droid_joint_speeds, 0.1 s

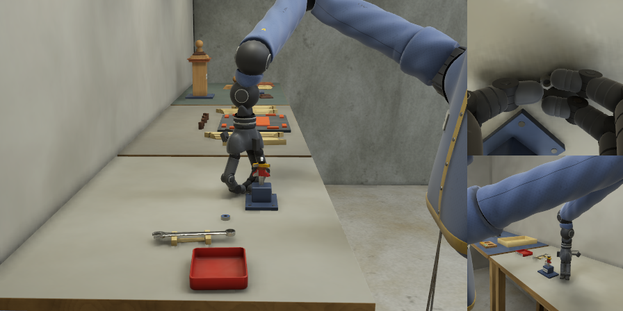R joints 122 34 -125 123 -63 13 -57, 633 -159 3, 0 -1 -100, -62 -78 1, 2, tips 0 -13 159, 15 15 161, -15 7 159. Torso joints 562. Base. Camera 447 1229 440, 15 -96 -23, -99 -15 -1

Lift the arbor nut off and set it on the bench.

[0.14, 0.01, 0.12, 0.02, -0.11, 0.19, 0.21, 0.95, 0.000, -0.016, 0.001, 0.000, 0.016, 0.001, 0.000, 0.012, 0.000, 0.001, 0.000, 0.000, 0.00]
